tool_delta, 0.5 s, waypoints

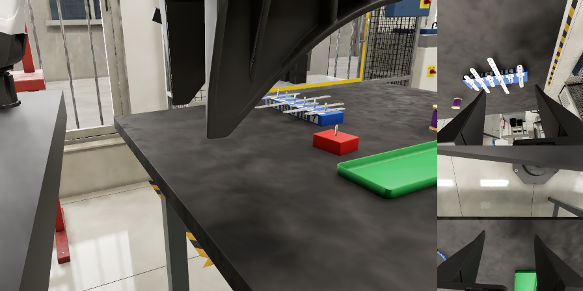R -15 49 223, -1 100 2, -35 -2 94, 75. L 29 62 706, 47 86 19, -37 0 93, 75. Camera 186, -1 34 94, 100 2 0

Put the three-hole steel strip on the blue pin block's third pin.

R500500500 L503499495500499500499
